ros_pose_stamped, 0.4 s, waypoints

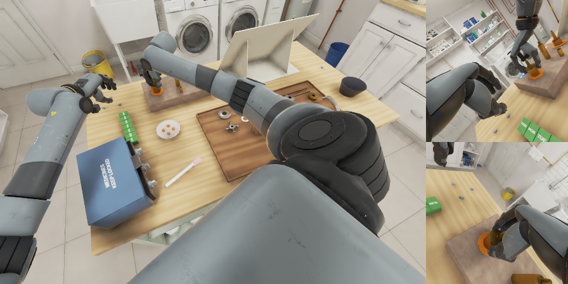R 758 -260 89, -2 4 -100, 99 14 -1, 33, tips 16 22 123, 26 71 125, 6 71 124, -13 41 62. L 745 -80 148, 33 -33 -89, -62 63 -47, 32, tips 17 -23 124, 26 -71 125, 6 -71 124, -15 -71 121. Base. Head -40 57. Camera 104 -46 588, 42 -36 -83, -65 -76 0
right_pose: {position: {x: 0.7580, y: -0.2598, z: 0.0885}, orientation: {x: -0.656, y: -0.755, z: -0.010, w: 0.019}}
right_gripper: {position: 0.0330}
right_thumb: {thumb_x: 0.0158, thumb_y: 0.0217, thumb_z: 0.1234}
right_index: {index_x: 0.0257, index_y: 0.0710, index_z: 0.1245}
right_middle: {middle_x: 0.0056, middle_y: 0.0714, middle_z: 0.1241}
right_ring: {ring_x: -0.0132, ring_y: 0.0406, ring_z: 0.0618}
left_pose: {position: {x: 0.7447, y: -0.0797, z: 0.1476}, orientation: {x: -0.368, y: 0.898, z: -0.221, w: 0.093}}
left_gripper: {position: 0.0316}
left_thumb: {thumb_x: 0.0171, thumb_y: -0.0227, thumb_z: 0.1238}
left_index: {index_x: 0.0257, index_y: -0.0708, index_z: 0.1247}
left_middle: {middle_x: 0.0056, middle_y: -0.0707, middle_z: 0.1244}
left_ring: {ring_x: -0.0147, ring_y: -0.0711, ring_z: 0.1211}
base: {forward: 0.0000, left: 0.0000, turn_left: 0.000}
head: {pan: -0.703, tilt: 0.987}

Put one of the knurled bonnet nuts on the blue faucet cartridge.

right_pose: {position: {x: 0.7584, y: -0.2599, z: 0.0883}, orientation: {x: -0.898, y: -0.440, z: -0.004, w: 0.021}}
right_gripper: {position: 0.0188}
right_thumb: {thumb_x: 0.0180, thumb_y: 0.0354, thumb_z: 0.1205}
right_index: {index_x: 0.0247, index_y: 0.0650, index_z: 0.1234}
right_middle: {middle_x: 0.0056, middle_y: 0.0655, middle_z: 0.1222}
right_ring: {ring_x: -0.0133, ring_y: 0.0416, ring_z: 0.0570}
left_pose: {position: {x: 0.7448, y: -0.0793, z: 0.1478}, orientation: {x: -0.368, y: 0.898, z: -0.221, w: 0.094}}
left_gripper: {position: 0.0317}
left_thumb: {thumb_x: 0.0172, thumb_y: -0.0224, thumb_z: 0.1239}
left_index: {index_x: 0.0255, index_y: -0.0709, index_z: 0.1247}
left_middle: {middle_x: 0.0056, middle_y: -0.0701, middle_z: 0.1246}
left_ring: {ring_x: -0.0151, ring_y: -0.0710, ring_z: 0.1212}
